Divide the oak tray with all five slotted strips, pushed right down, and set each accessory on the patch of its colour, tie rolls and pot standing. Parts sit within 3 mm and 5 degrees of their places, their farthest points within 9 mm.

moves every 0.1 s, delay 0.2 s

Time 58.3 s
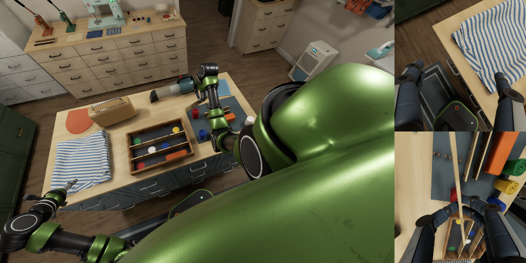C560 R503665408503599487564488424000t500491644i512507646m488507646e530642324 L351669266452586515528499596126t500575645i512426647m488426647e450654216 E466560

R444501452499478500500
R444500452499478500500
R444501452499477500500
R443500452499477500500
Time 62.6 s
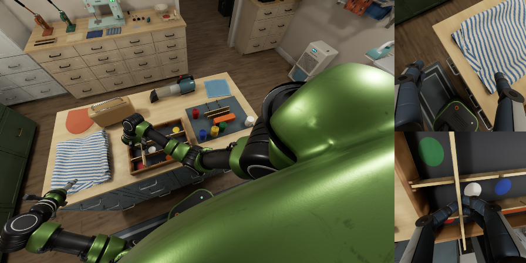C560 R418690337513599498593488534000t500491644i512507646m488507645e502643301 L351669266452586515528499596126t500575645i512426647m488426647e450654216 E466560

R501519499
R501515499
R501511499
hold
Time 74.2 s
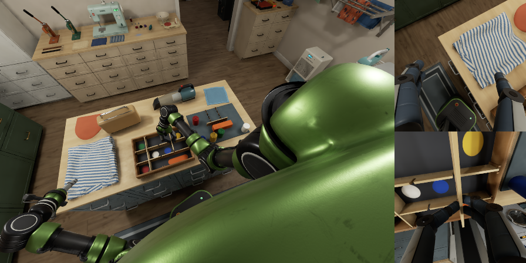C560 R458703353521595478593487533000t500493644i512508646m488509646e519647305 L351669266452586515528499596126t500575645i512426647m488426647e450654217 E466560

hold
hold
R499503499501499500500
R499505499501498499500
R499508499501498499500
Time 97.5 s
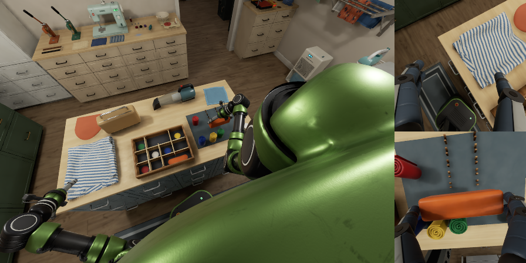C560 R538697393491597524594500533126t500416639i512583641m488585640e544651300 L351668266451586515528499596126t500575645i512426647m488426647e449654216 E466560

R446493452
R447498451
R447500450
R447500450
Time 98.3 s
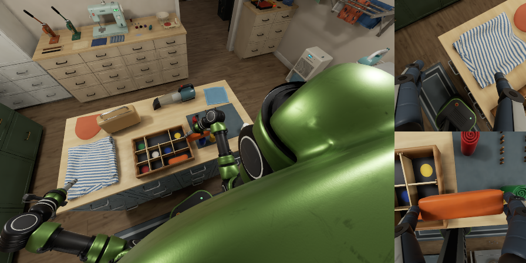C560 R499690360492597524594499534126t500416639i512583641m488585640e543653271 L351669266451586515528499596126t500575645i512426647m488426647e450654217 E466560

R448509452
R451516454
R456524459
R470528472
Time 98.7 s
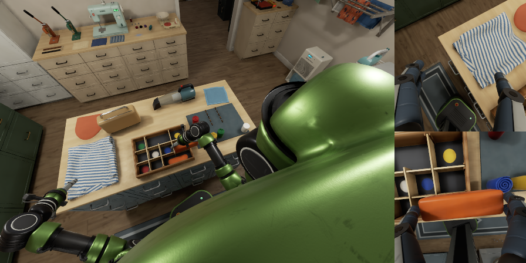C560 R480691343492597524594499534126t500416639i512583641m488585640e550652265 L351669266452586515528499596126t500575645i512426647m488426647e450654217 E466560

R484528485
R494520494
hold
hold
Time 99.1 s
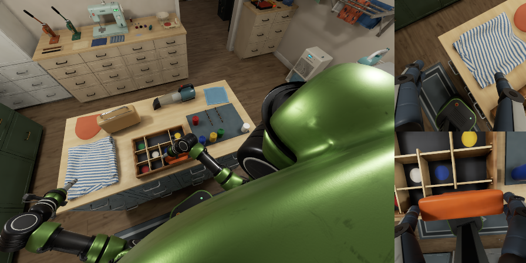C560 R469700332492597524594500534126t500416640i512583641m488585640e555652267 L351669266452586515528499596126t500575645i512426647m488426647e450654217 E466560

hold
hold
hold
R500503500500502500500m500474509
R500506501500503501500
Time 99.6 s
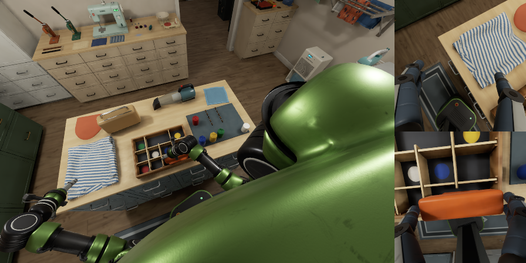C560 R468702331491597524594500534126t500416640i512583641m488585640e555652267 L351669266452586515528499596126t500575645i512426647m488426647e450654217 E466560

R500510501500503501500
R500514500
R500518499
R500521499
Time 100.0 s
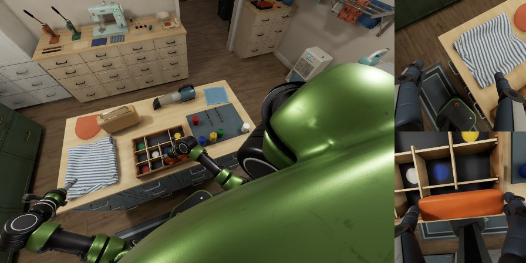C560 R468705332491597524595501531126t500416639i512583641m488585640e555652267 L351669266452586515528499596126t500575645i512426647m488426647e450654217 E466560

R500521499
R500519499
R500515499
R500512499
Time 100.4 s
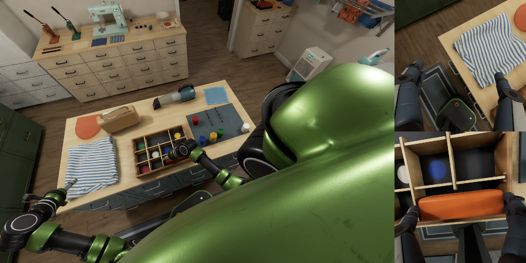C560 R468712332491597524595501531126t500416639i512583641m488585640e555652267 L351669266452586515528499596126t500575645i512426647m488426647e450654217 E466560

R500509499
R500506499
hold
hold
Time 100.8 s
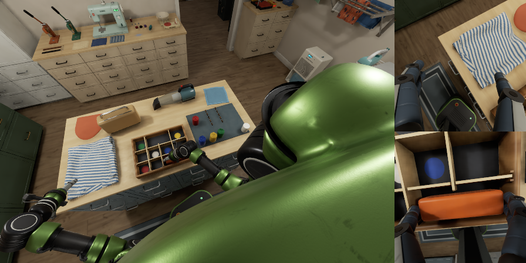C560 R468716332491597524595501531126t500416639i512583641m488585640e554652267 L351669266452586515528499596126t500575645i512426647m488426647e450654217 E466560

R500501499t500522508i500482507m500480508
R500500499t500507503i500494503m500494503
Rt500499500i500501500m500501500
Rt500498498i500502498m500502498
R500499500t500498498i500502498m500502498
Rt500499499
R500498499
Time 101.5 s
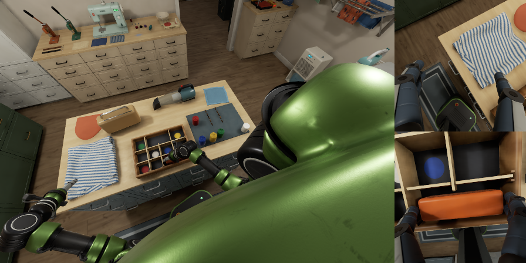C560 R468716332491597524595501531126t500414638i512585640m488586639e554652268 L351669266452586515528499596126t500575645i512426647m488426647e450654217 E466560

R500497499
R500494499
R500491499t500499499i500503498m500501499
R500487499t500498499
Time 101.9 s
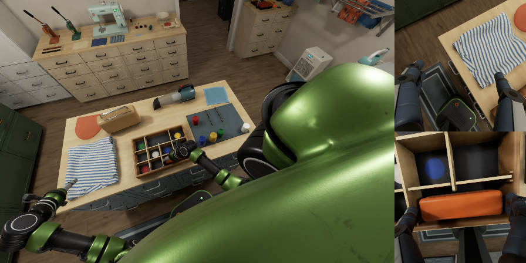C560 R468715332491597524595501531126t500413637i512586639m488588638e554652267 L351669266452586515528499596126t500575645i512426647m488426647e450654217 E466560

R500486499t500498499
R500490499t500498499m500501500
hold
hold
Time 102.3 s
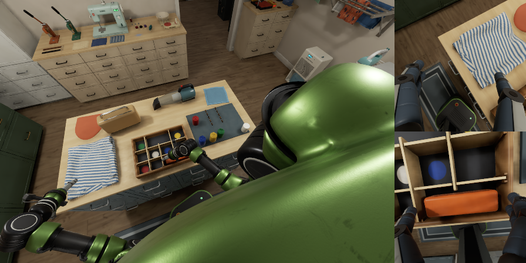C560 R468711332491597524595501531126t500411636i512588637m488588637e554652267 L351669266452586515528499596126t500575645i512426647m488426647e450654217 E466560

Ri500501500
Rt500499500
R499500498t500503502i500496503m500496503
R493494496498500498500t500504503i500494504m500495504
R484488494496499497500t500505504i500494504m500495504
R473488491492499495500t500504503i500494504m500494504
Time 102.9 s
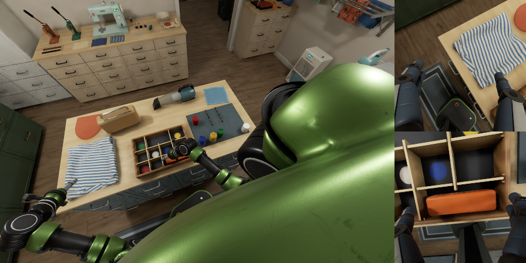C560 R468710332491597524595501531126t500410636i512589637m488589637e554652267 L351669266452586515528499596126t500575645i512426647m488426647e450654217 E466560

R466493488490499494500t500505503i500495503m500493504
R461497487489499494500t500506504i500495503m500493504
R461500486489499494500t500505503i500495503m500494503
R465503487490499494500t500505503i500495503m500495503
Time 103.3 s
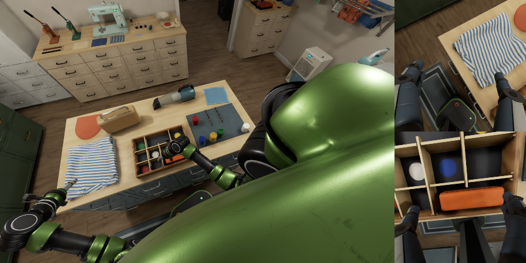C560 R459706329496599516595498532126t500416640i512582642m488582642e547653274 L351669266451586515528499596126t500575645i512426647m488426647e449654217 E466560

R471505489492499495500t500506503i500495503m500495502
R482504493495499497500t500505502i500495502m500495501
R492503496t500505501i500495501m500495500
Rt500506500i500495500m500495500
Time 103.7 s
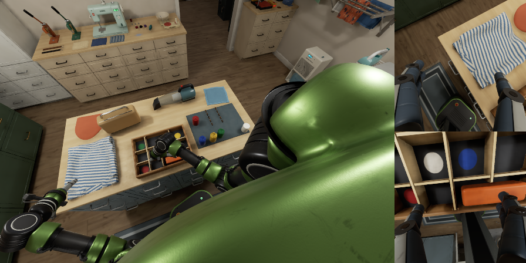C560 R447707324504600504594495534126t500423644i512576646m488575646e535654283 L351669266452586515528499596126t500575645i512426647m488426647e450654217 E466560

Rt500505500i500495500m500495500
Rt500505500i500495500m500495500
Rt500505500i500495500m500495500
Rt500505500i500496500m500495500
